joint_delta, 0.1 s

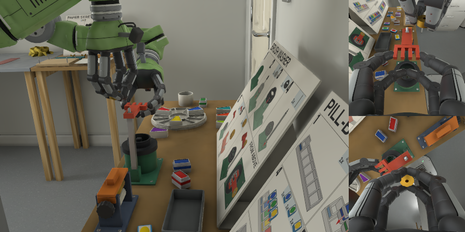R joints -26 -28 74 73 74 -164 -138, 397 -43 1002, 0 0 -100, -53 -85 0, 0, tips 19 -5 145, 18 6 145, -18 6 145, -18 -5 145. L joints 6 -31 71 45 98 -114 30, 428 19 946, -1 -87 -50, -100 1 -1, 43, tips 18 28 147, 18 -31 147, -18 -7 140, -18 6 140. Torso joints 796. Base. Camera 611 -721 1197, -13 93 -34, 99 12 -5

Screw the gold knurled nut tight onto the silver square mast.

R505506496498500500496500t500511494i500483492m500484492r500516492 L500501500500501500500485t500480494i500529491m500503499r500497499 B500500500
